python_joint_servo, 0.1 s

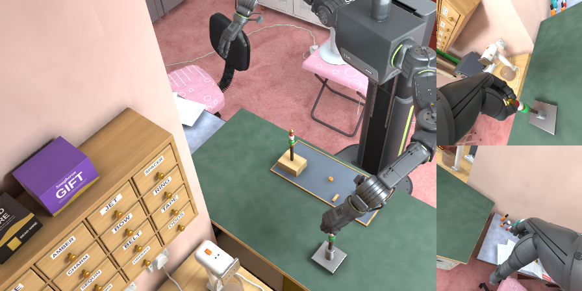R joints 0 107 13 121 89 -61 39, 456 -349 316, 0 0 -100, 100 0 0, 81, tips 13 -10 103, 18 89 104, 3 90 105, -11 90 102, -24 88 86. L joints 96 53 -99 48 115 -58 -36, 647 444 214, -1 1 -100, -91 42 2, 8, tips 12 -29 103, 20 -49 104, 5 -50 105, -8 -34 49, -18 -34 44. Torso joints 770. Base. Camera 1162 920 1433, -26 -60 -76, -83 53 -14
right.servo_j([-0.007, 1.875, 0.224, 2.119, 1.552, -1.063, 0.686])
right.gripper.move(0.081)
right.move_thumb(0.013, -0.010, 0.103)
right.move_index(0.018, 0.089, 0.104)
right.move_middle(0.003, 0.090, 0.105)
right.move_ring(-0.011, 0.090, 0.102)
right.move_little(-0.024, 0.088, 0.086)
left.servo_j([1.670, 0.929, -1.722, 0.844, 2.012, -1.021, -0.633])
left.gripper.move(0.008)
left.move_thumb(0.012, -0.029, 0.103)
left.move_index(0.020, -0.049, 0.104)
left.move_middle(0.005, -0.050, 0.105)
left.move_ring(-0.008, -0.034, 0.049)
left.move_little(-0.018, -0.034, 0.044)
torso.move(0.770)
base.move(0.000, 0.000, 0.000)

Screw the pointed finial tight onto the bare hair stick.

right.servo_j([-0.002, 1.872, 0.222, 2.121, 1.551, -1.066, 0.686])
left.servo_j([1.628, 0.880, -1.650, 0.710, 2.098, -1.122, -0.870])
left.gripper.move(0.006)
left.move_thumb(0.016, -0.029, 0.103)
left.move_index(0.020, -0.050, 0.104)
left.move_middle(0.004, -0.049, 0.104)
